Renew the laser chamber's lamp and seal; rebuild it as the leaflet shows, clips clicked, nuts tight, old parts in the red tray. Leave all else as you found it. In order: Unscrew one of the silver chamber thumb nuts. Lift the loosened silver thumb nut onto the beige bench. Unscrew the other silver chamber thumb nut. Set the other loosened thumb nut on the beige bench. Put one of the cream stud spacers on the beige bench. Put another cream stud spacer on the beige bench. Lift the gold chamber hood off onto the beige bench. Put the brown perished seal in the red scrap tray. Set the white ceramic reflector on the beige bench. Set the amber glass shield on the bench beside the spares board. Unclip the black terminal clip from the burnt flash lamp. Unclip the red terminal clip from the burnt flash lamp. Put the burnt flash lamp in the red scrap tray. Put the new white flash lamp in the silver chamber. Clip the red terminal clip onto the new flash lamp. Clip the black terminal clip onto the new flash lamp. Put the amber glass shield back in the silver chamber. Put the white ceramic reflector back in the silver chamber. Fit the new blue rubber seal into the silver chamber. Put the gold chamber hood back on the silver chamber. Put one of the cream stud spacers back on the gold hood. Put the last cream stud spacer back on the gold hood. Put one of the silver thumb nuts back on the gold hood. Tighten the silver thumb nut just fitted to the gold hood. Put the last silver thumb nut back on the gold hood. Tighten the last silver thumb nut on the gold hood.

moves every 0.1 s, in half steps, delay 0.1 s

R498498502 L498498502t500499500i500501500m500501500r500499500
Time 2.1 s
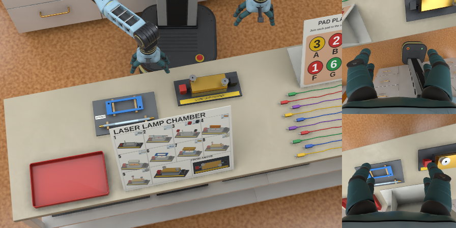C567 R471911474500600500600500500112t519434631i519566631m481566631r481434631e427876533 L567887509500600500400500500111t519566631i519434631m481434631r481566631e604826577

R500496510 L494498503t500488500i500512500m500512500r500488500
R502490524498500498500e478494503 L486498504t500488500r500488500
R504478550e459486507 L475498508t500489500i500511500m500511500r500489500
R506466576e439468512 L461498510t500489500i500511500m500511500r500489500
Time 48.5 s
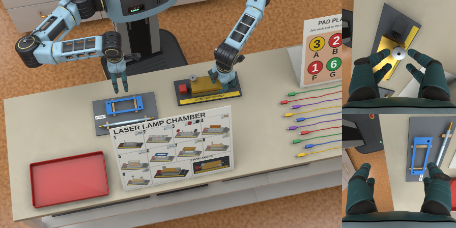C567 R441922471500600500516500401112t519434631i519566631m481566631r481434631e367885476 L539932466500600500549500413034t519525631i519475631m481475631r481525631e572882535

L498498525500646500500
L502498526500648500500
L508500525500648500500
L512500522500646500500e511502516
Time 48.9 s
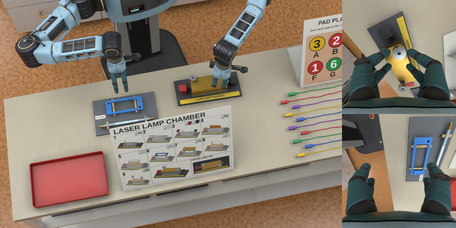C567 R441922471500600500516500401112t519434631i519566631m481566631r481434631e367886476 L538932470500600500468500405034t519525631i519475631m481475631r481525631e573884537

L515500520500646500500
L519498515500646500500
L516498512500622500500
L511500506500578500500
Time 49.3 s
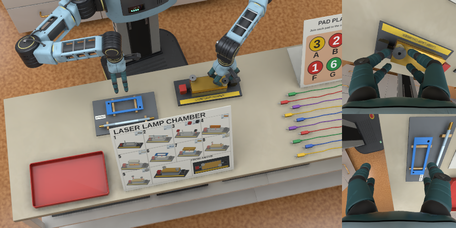C567 R441922471500600500516500401112t519434631i519566631m481566631r481434631e367886476 L541932473500600500408500460034t519525631i519475631m481475631r481525631e575884540

hold
hold
L500498502500502500500
hold
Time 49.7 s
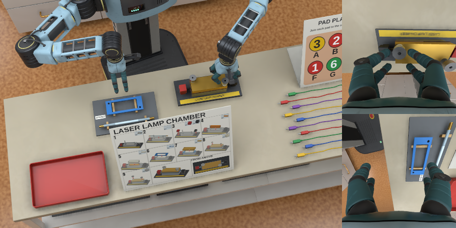C567 R441922471500600500516500401112t519434631i519566631m481566631r481434631e367886476 L542932473500600500401500483034t519525631i519475631m481475631r481525631e576885541

hold
Lt500495500i500505500m500505500r500495500
L498498502500498500500i500510500
L498498502500496500500t500495500i500504500m500505500r500495500
L498498502500492500500t499500500i500505500m500505500r500495500
L496500501500482500500t500499500i500501500m500501500r500499500
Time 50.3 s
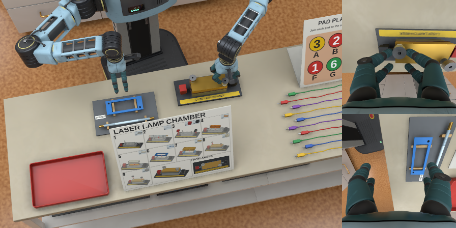C567 R441922471500600500516500401112t519434631i519566631m481566631r481434631e367886476 L542932473500600500402500482024t519521631i519480631m481480631r481521631e576885541

L494500501498468500500t500493498i500511497m500509497r500491497
L489498498498432500500t500486495i500519493m500517493r500483493
L485498494500398500500t500483494i500525489m500522490r500478490
L482498489500372500500t500484494m500515492r500484492
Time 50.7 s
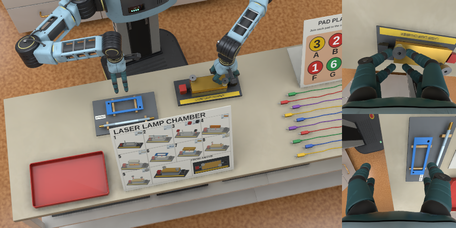C567 R441922471500600500516500401112t519434631i519566631m481566631r481434631e367886476 L541932473500600500406500466022t518520631i519481631m481488629r481512629e576885541

L484496486500360500500t500483494i500526489m500511495r500489495e487488482
L487496482500356500500e487486484
L491496481500356500500i500526488
L497496478500356500500
